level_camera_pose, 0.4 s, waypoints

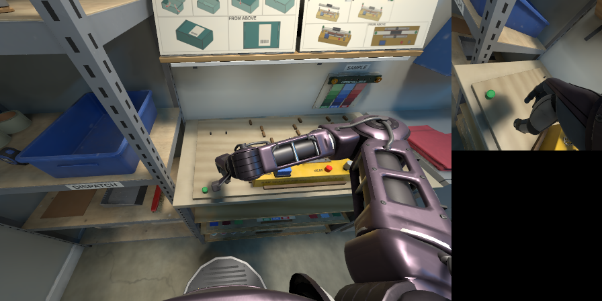R -9 441 273, 0 100 -1, -47 1 88, 22, tips 13 16 104, 13 63 105, 5 37 62, -8 34 55, -18 33 50. Base. Camera 548, 0 75 66, 100 0 0
R498610318500600499453501588022t500500500i500500500m500500500r500500500l500500500 B500500500

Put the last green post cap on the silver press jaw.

R481616314500600499451501587022i500500501l501500499
